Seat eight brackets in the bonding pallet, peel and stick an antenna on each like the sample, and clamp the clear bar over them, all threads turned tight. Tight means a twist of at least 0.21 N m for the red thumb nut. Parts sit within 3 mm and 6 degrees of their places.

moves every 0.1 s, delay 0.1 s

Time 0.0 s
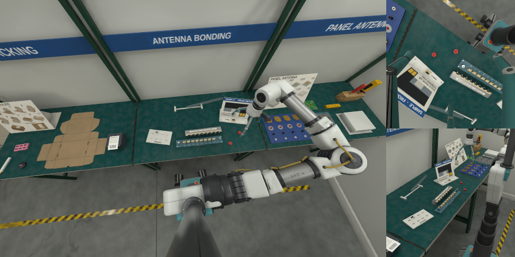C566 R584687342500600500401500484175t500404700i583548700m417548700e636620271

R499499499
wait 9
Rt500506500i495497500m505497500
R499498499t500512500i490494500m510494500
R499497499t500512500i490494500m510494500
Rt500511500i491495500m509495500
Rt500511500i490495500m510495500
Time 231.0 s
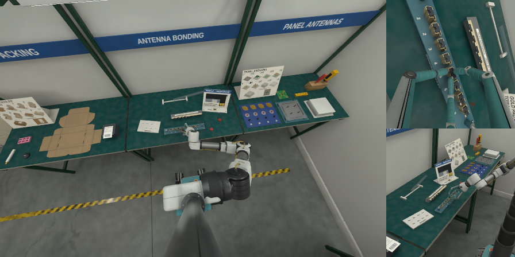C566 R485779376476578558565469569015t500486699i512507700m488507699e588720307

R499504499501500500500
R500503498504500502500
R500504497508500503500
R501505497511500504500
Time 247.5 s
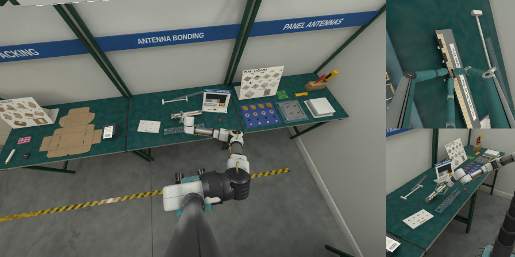C566 R475777406473578557562469572015t500486699i512507699m488507699e574710324

hold
R497497487e504500499
R494496475501501500500e505504496
R491496462e505508492
R489495454500502500500e503511490
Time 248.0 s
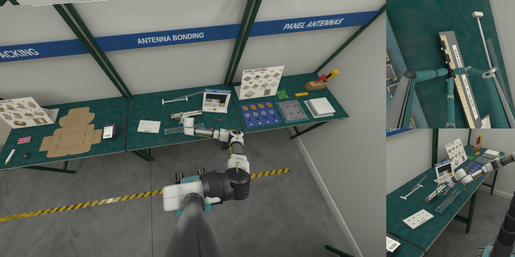C566 R474776402474578557562469572015t500486699i512507699m488507699e575710324

R488495451500503500500e501512489
R488495449
R488495449500503500500
R488495449
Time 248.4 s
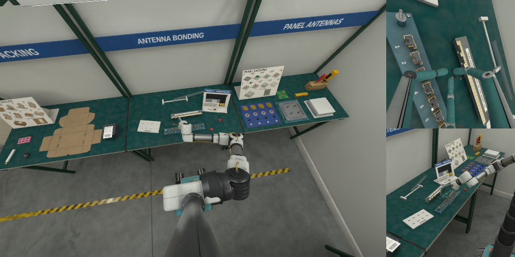C566 R470775387475578558564469570015t500486699i512507699m488507699e575713321

R489498457500502500500e495512490
R491501466500502500500e495510493
R494502479
hold
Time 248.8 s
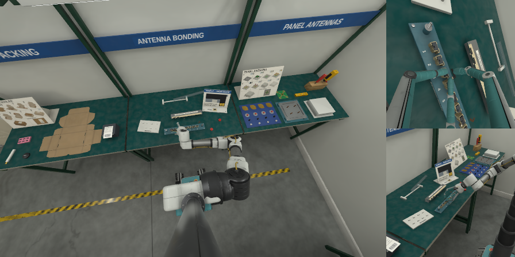C566 R467774375476578558566469569015t500486699i512507699m488507699e574718318

hold
hold
hold
R500505499500500499500
R501510499
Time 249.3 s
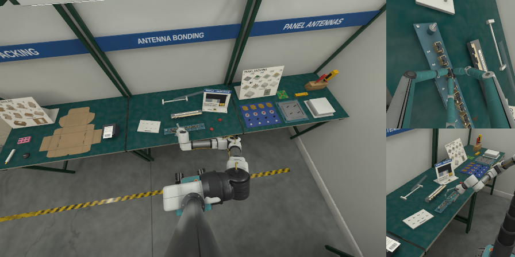C566 R467775373476578558566469568015t500486699i512507699m488507699e573719317

R501513499
R500510499
R499507499
R499505499
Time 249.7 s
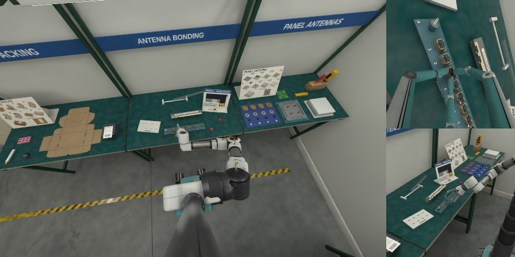C566 R468778373477578558566468568015t500486699i512507699m488507699e573720316

R499505499
R499505499
R499504499
R499503499
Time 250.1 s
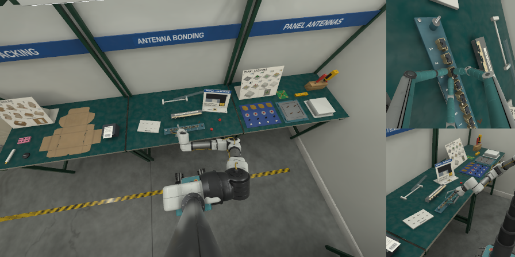C566 R467780373477578558566468568015t500486699i512507699m488507699e573720315

R500503499504500502500
R500504498508500503500
R501505497511500504500i499500501e510507487
R501505496512500505500
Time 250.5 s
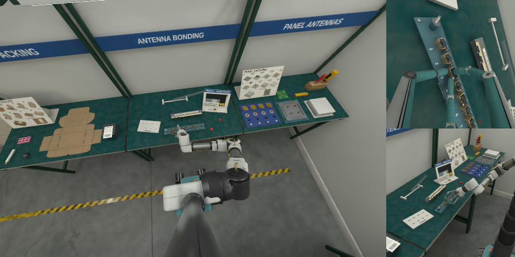C566 R467781373475575562566466567015t500486699i513507699m488507699e574722314

R502502496
R503499495505500502500i498499500
R503497495
R503495494
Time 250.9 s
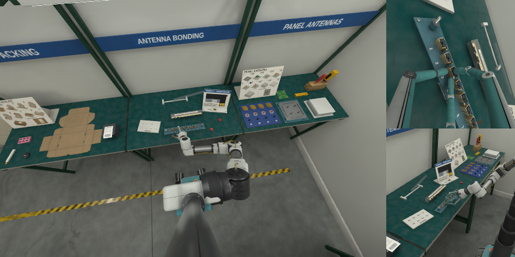C566 R468781373473568568568463564015t500486699i513508700m489507699e576724310

R502493495i498499499
R502490495501500500500
R501488496i500500499
R501488497502500501500i501501500
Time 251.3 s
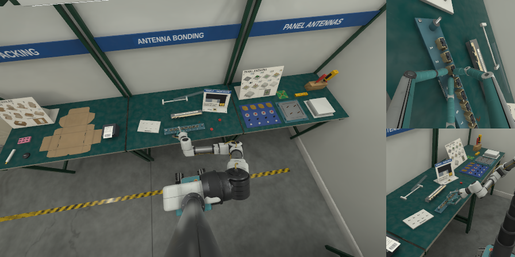C566 R469779371473568568568463564014t500486699i511506699m488507699e577724310

R500490498
hold
hold
hold
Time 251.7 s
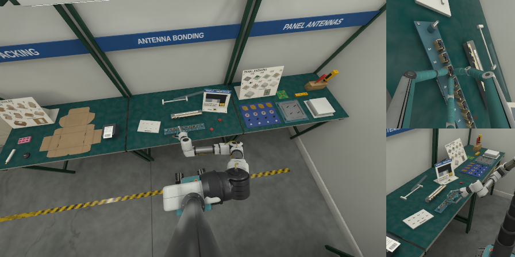C566 R469776371472566569568463563015t500486699i512507699m488507699e578724309

hold
R498495512501499500500e501493508
R497492525502498500500e501489513
R496490544503497501500e499485518
R494492555503497501500e497484519
